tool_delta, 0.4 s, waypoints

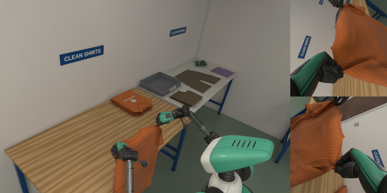R 202 898 1143, -29 86 43, -93 -14 -35, 0, tips 15 43 125, 21 55 127, 5 43 123, -12 47 122, -28 49 110. L -54 898 825, -48 86 18, -14 13 -98, 0, tips 14 -38 125, 20 -52 126, 4 -50 127, -12 -47 122, -27 -49 110. Base. Camera 1964, 6 51 86, 99 -11 0

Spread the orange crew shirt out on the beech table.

R502505547501503499501t504533483i499479491m500496497r500500500l500500500 L502493547499503502500t505465483i500520491m501511494r500500500l500500500 B500500500
